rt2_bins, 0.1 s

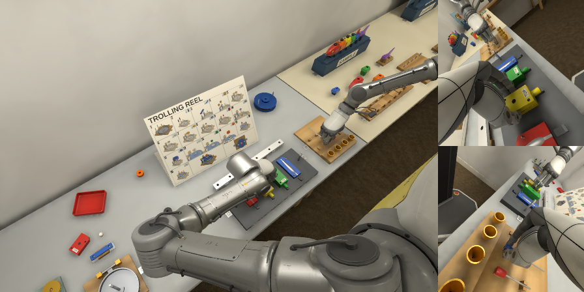R 424 -361 28, 0 0 -100, 0 100 0, 0, tips 17 39 134, 17 61 135, 7 49 68, -12 47 60. L 437 7 47, 0 0 -100, 0 100 0, 36, tips 14 -24 134, 26 -76 135, 7 -76 135, -11 -47 60. Base. Camera 157 421 952, 47 -35 -81, -60 -80 -1

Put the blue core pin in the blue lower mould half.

0 128 128 128 128 128 128 254 128 128 128 128 128 128 128 128 128 128 128 128 128 128 128 128 128 128 165 128 128 128 128 128 128 128 128 128 128 128 128 128 128 128
